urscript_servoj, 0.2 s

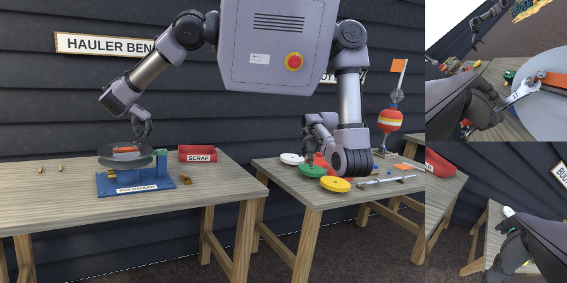R joints -27 6 129 3 -65 4, 330 -290 143, 0 0 -100, 100 0 0, 96, tips 15 -12 123, 26 105 124, 5 106 125, -16 106 122, -40 102 103. L joints 12 44 85 83 -101 -94, 411 443 177, 3 -3 -100, 10 99 -3, 12, tips 15 -31 124, 21 -58 126, 5 -58 125, -12 -43 55, -28 -40 51. Torso joints 578. Base. Camera -859 164 580, 95 -3 -31, -1 -100 8
servoj([-0.4637, 0.1110, 2.2447, 0.0541, -1.1339, 0.0761]) # right
rq_move(0) # right
set_thumb([0.015, -0.012, 0.123]) # right
set_index([0.026, 0.105, 0.124]) # right
set_middle([0.005, 0.106, 0.125]) # right
set_ring([-0.016, 0.106, 0.122]) # right
set_little([-0.040, 0.102, 0.103]) # right
servoj([0.2102, 0.7713, 1.4783, 1.4452, -1.7603, -1.6320]) # left
rq_move(222) # left
set_thumb([0.015, -0.031, 0.124]) # left
set_index([0.021, -0.058, 0.126]) # left
set_middle([0.005, -0.058, 0.125]) # left
set_ring([-0.012, -0.043, 0.055]) # left
set_little([-0.028, -0.040, 0.051]) # left
set_torso([0.578])
set_base([0.000, 0.000, 0.0000])

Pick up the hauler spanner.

servoj([0.2099, 0.7617, 1.4726, 1.4356, -1.7637, -1.6423]) # left
rq_move(255) # left
set_thumb([0.018, -0.051, 0.117]) # left
set_index([0.020, -0.046, 0.121]) # left
set_middle([0.005, -0.050, 0.121]) # left
